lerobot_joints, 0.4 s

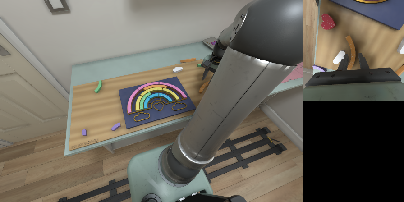R joints 51 11 9 111 -2 57 24, 357 -297 863, 0 0 -100, 91 42 0, 32. Torso joints 333. Base. Head -17 55. Camera 1 129 1333, 55 -17 -82, -30 -96 0
{"j1.pos": 50.7, "j2.pos": 11.3, "j3.pos": 8.7, "j4.pos": 111.4, "j5.pos": -2.3, "j6.pos": 57.4, "j7.pos": 24.0, "grip.pos": 29, "t1.pos": 332.7, "forward.pos": 0.0, "left.pos": 0.0, "turn_left.pos": 0.0, "pan.pos": -17.2, "tilt.pos": 55.2}

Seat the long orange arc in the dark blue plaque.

{"j1.pos": 50.3, "j2.pos": 13.1, "j3.pos": 8.3, "j4.pos": 113.6, "j5.pos": -2.7, "j6.pos": 53.4, "j7.pos": 24.4, "grip.pos": 29, "t1.pos": 332.7, "forward.pos": 0.1, "left.pos": -0.1, "turn_left.pos": 0.0, "pan.pos": -17.3, "tilt.pos": 55.2}
